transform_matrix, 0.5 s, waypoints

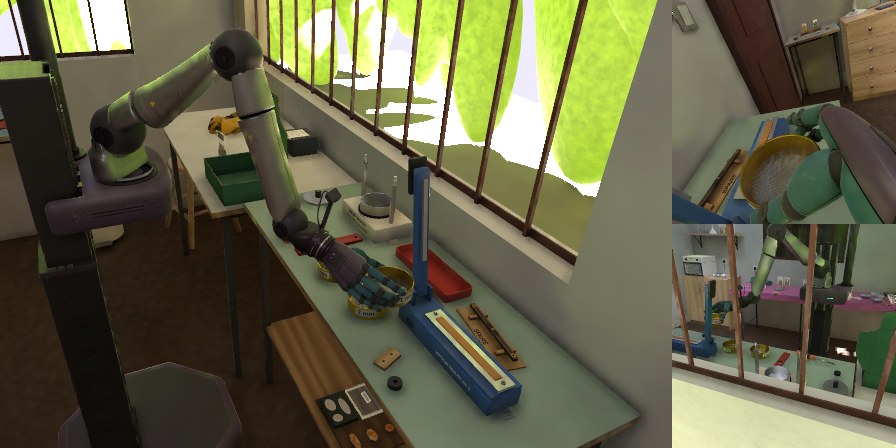R 500 -466 166, 81 -24 -53, -20 -97 13, 96, tips 18 -9 124, 22 112 122, 3 101 123, -13 97 122, -28 111 97. Base. Camera -1 -1207 803, 39 77 -50, 90 -43 3
matrix: 0.551 -0.196 0.811 0.500 0.004 -0.971 -0.238 -0.466 0.834 0.134 -0.534 0.166; gripper: 0.096; thumb: 0.018 -0.009 0.124; index: 0.022 0.112 0.122; middle: 0.003 0.101 0.123; ring: -0.013 0.097 0.122; little: -0.028 0.111 0.097
base: 0.000 0.000 0.000

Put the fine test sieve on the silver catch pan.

matrix: 0.551 -0.223 0.804 0.519 -0.011 -0.965 -0.261 -0.326 0.834 0.135 -0.535 0.182; gripper: 0.086; thumb: 0.016 0.001 0.126; middle: 0.004 0.096 0.123; ring: -0.012 0.092 0.122
